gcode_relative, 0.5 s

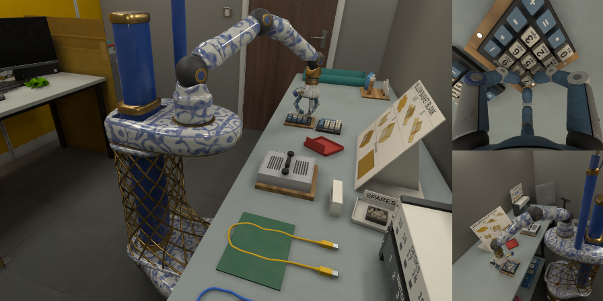R 435 450 28, 0 0 -100, -32 95 0, 25, tips 0 -22 132, 18 9 132, -17 9 133. Base. Camera 492 -889 521, -28 83 -48, 94 33 2

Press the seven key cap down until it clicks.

G91 G1 X-1.1 Y-0.9 Z6.9 A0.0 B0.0 C0.0 S9.1
M100 (thumb) 0.0 8.8 0.7
M100 (index) -7.9 -2.9 0.6
M100 (middle) 7.9 -3.8 0.4
